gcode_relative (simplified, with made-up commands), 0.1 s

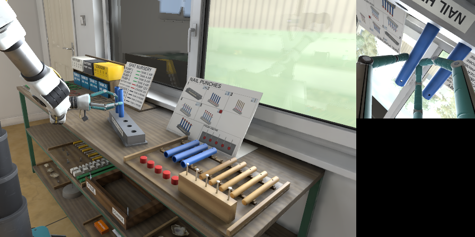R 564 174 130, 94 -33 -3, 33 94 1, 17, tips 0 -22 198, 4 11 195, -4 11 195. Base. Camera 27 -999 509, 58 74 -34, 80 -60 4

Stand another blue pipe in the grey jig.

G91 G1 X0.0 Y0.0 Z0.0 A0.0 B0.0 C0.0 S28.9
